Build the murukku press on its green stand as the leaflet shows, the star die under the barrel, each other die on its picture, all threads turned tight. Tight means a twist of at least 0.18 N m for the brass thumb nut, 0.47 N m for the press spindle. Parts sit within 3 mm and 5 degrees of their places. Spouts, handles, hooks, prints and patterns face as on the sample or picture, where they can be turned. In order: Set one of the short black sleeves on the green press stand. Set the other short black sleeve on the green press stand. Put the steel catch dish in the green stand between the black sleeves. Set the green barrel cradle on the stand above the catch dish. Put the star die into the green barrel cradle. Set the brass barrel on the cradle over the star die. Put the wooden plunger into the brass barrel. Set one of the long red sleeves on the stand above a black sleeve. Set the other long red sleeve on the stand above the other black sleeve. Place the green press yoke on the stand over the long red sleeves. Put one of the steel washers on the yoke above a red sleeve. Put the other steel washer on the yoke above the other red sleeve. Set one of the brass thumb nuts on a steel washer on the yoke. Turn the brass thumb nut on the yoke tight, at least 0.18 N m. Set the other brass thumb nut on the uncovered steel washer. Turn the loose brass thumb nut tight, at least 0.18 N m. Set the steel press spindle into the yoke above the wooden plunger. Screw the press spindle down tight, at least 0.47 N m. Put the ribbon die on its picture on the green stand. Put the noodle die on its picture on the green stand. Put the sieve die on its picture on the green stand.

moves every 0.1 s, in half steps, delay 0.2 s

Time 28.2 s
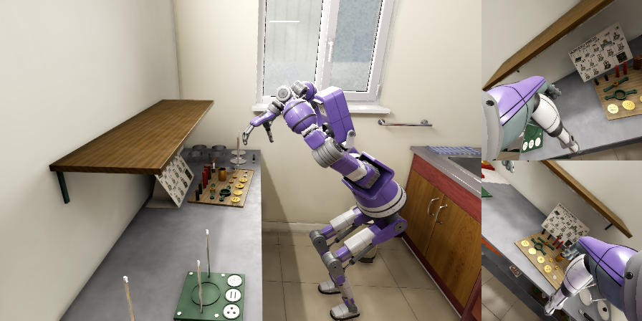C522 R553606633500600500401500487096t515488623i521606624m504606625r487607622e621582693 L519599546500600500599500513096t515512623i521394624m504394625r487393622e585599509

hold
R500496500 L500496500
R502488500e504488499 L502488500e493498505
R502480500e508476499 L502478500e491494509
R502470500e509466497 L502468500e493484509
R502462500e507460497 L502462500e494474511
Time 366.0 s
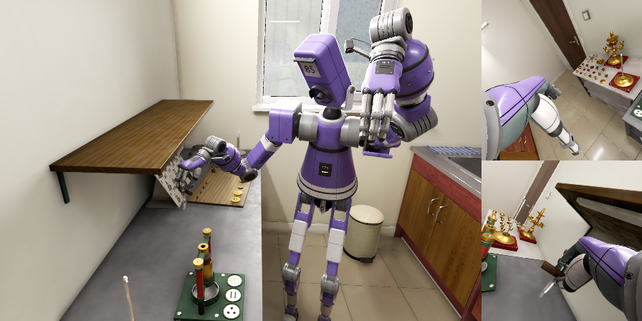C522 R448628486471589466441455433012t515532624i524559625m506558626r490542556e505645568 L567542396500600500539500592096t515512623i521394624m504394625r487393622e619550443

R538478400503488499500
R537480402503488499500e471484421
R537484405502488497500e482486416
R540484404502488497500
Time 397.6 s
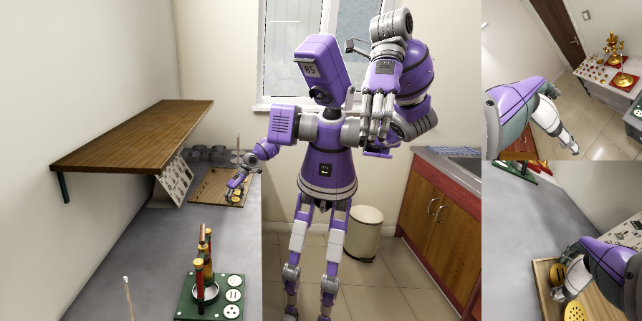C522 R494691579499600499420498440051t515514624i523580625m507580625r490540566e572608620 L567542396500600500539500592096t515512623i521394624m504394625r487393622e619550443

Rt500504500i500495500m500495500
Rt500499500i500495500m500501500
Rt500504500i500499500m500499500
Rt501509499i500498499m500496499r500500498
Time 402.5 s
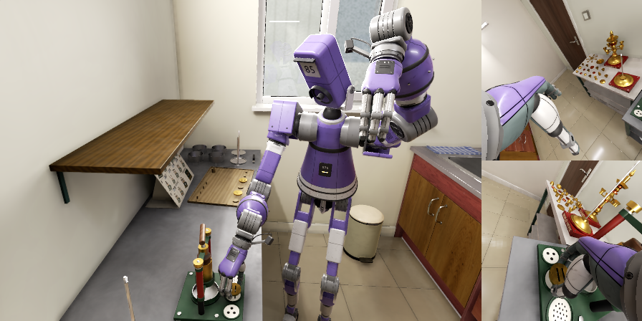C522 R495686425499600499440498420044t515517624i524575625m507576625r490543556e519649520 L567542396500600500539500592096t515512623i521394624m504394625r487393622e619550443

R500506500
R500514500t502512499e492498504
R500516500500502500500e487496506
R499512502e487496506
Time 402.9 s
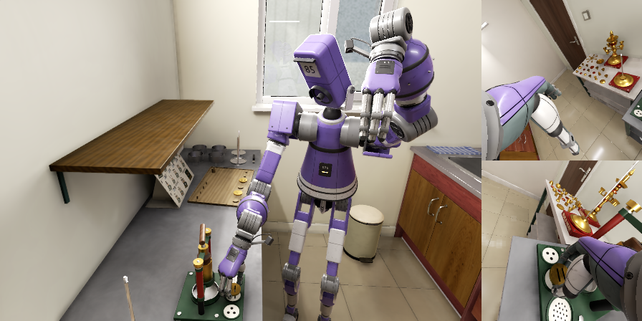C522 R495688425499600499440499420044t514517624i524575625m507576625r490543556e519648520 L567542396500600500539500592096t515512623i521394624m504394625r487393622e619550443

hold
hold
R500500500
hold
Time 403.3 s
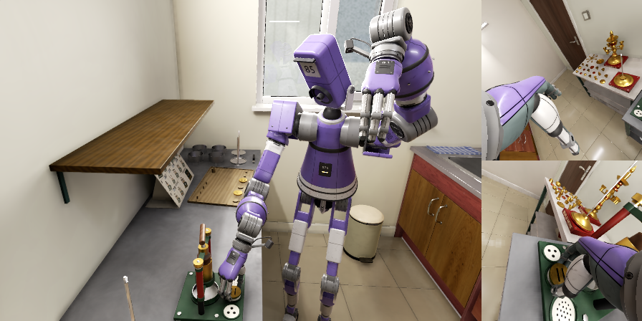C522 R495690426499600499439499421044t515517624i524575625m507576625r490543556e517648521 L567542396500600500539500592096t515512623i521394624m504394625r487393622e619550443

Rt501509499i499495500m500495499
Rt500503500i500498500m500498500
Rt500499500i500501500m500501500
Rt500499500m500502500
Rt500499500i500502500m500502500
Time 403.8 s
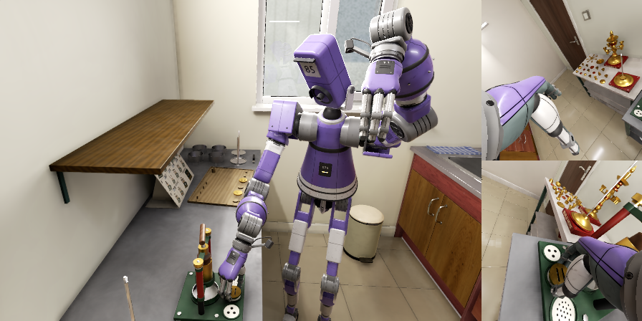C522 R495690426499600499439499421046t515515625i524576625m507576625r490543556e517648521 L567542396500600500539500592096t515512623i521394624m504394625r487393622e619550443

Rt500498500i500503500m500503500
Rt500495500i500506500m500506500r500499501
Rr500499505
Ri500504500r500497506
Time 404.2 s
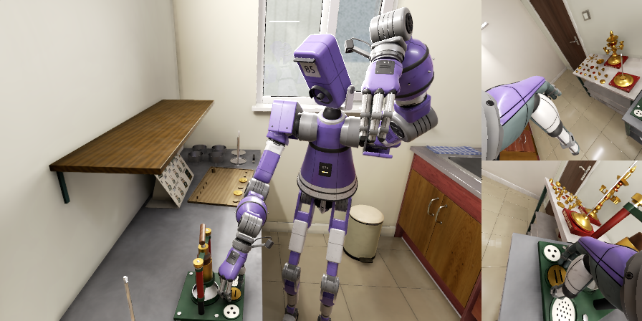C522 R495690426499600499439499421053t515512625i524580625m507581625r490543556e517648521 L567542396500600500539500592096t515512623i521394624m504394625r487393622e619550443

Rr500498506
Rr500499505
hold
hold
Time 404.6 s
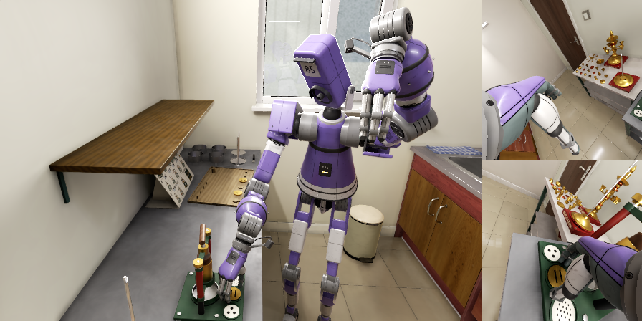C522 R495690426499600499439499421059t515510625i524584625m507584625r490540563e517648521 L567542396500600500539500592096t515512623i521394624m504394625r487393622e619550443

R500486500r500500501
R502472504500502500500
R506464523499508502500
R512460547499514502500
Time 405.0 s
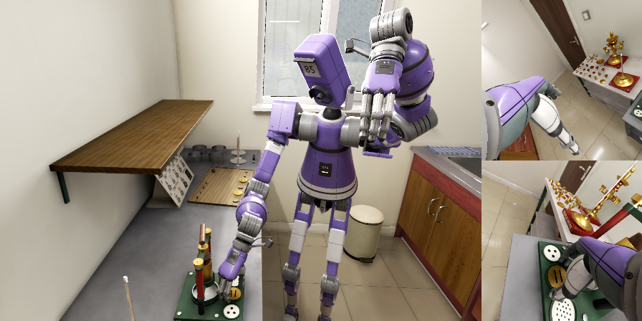C522 R495687426499600499439498421059t515509625i524584625m507584625r490540566e517648521 L567542396500600500539500592096t515512623i521394624m504394625r487393622e619550443

R514460572501522503500
R512466593501528503500
R503480603501532503500
R492492608502534504500
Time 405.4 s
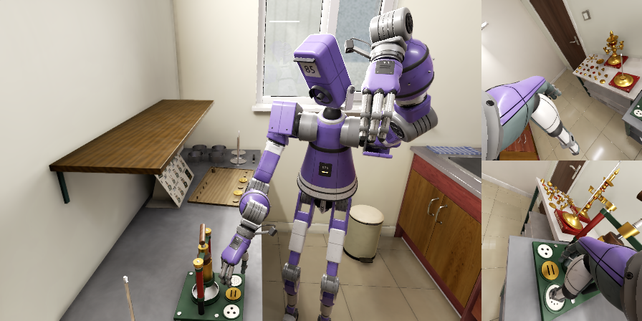C522 R497679438497600498429497429059t515509625i524584625m507584625r490540566e519652531 L567542396500600500539500592096t515512623i521394624m504394625r487393622e619550443

R482504609502536504500e509514576
R475512606501534503500
R469518604501534503500
R466522600502534504500
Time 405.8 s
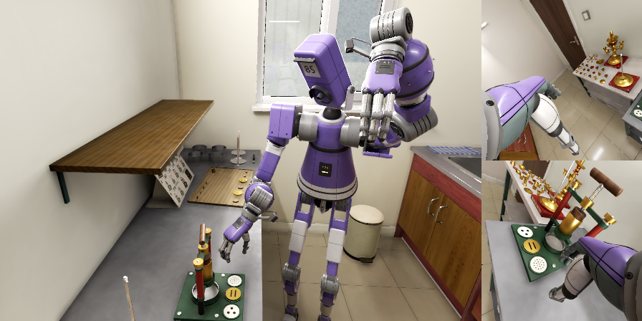C522 R495678461494600499414494450059t515509625i524584625m507584625r490540566e522656548 L567542396500600500539500592096t515512623i521394624m504394625r487393622e619550443

R466524600502532504500
R465524599502532501500
R464522601502532501500
R465520599501532503500e516488566
